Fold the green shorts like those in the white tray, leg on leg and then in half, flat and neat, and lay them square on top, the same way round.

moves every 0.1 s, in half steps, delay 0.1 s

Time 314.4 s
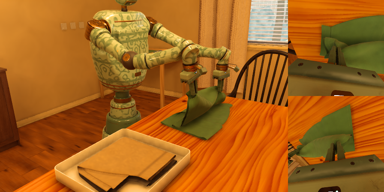C519 R557596535519597517429526434009e481559554 L610618606500600500427500432004e569561667

R483498517 L485500513500502500500 B510497503
R481500515500502500500 L485500513 B511496503
R479500517 L483498515 B512496503
R477498518 L481498517500502500500 B513496504
R477498518e482522501 L481498517 B514496504
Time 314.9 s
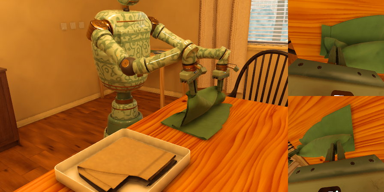C519 R556596535519597517429526434009e480564549 L610618606500600500427500432004e573565669

R477500520502502502500 L481500519 B514495504
R477500520 L481500519502502500500 B514495504
R475498520500502500500 L477498518 B515495504
R472498522 L479498519500502500500 B515495504
R474498522500502500500 L479500519500502502500 B515495505
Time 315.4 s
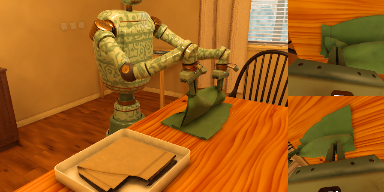C519 R556596535519597517429526434009e480571539 L610618607501600500427501432004e578569672

R474500522 L479498519500502502500 B516495505
R472498522 L477498520 B516494504
R472500522502502500500 L479500521500502500500 B516494504
R472498522e478512497 L477498518 B516495505
R474498522e480512497 L477500518500502500500 B515495505
